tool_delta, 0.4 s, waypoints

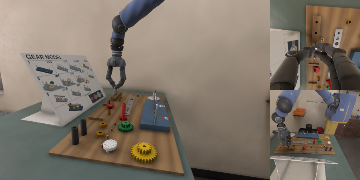R -110 176 812, -1 100 0, 99 1 -13, 0, tips 0 -8 176, 15 12 178, -15 6 176. Base. Camera 272, 1 24 97, 100 -6 0

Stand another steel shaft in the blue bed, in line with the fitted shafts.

R476525433499500499500t500507497i500493497m500499500 B500501500
